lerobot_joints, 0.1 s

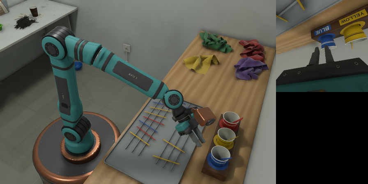R joints -32 -1 114 -46 26 59, 702 319 121, 77 10 -63, -14 99 -1, 19. Camera 1030 -277 977, -59 46 -67, 61 79 0
{"j1.pos": -32.2, "j2.pos": -1.4, "j3.pos": 114.2, "j4.pos": -46.2, "j5.pos": 26.5, "j6.pos": 58.6, "grip.pos": 17}

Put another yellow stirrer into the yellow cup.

{"j1.pos": -30.3, "j2.pos": -1.2, "j3.pos": 112.0, "j4.pos": -21.9, "j5.pos": 35.0, "j6.pos": 34.5, "grip.pos": 17}
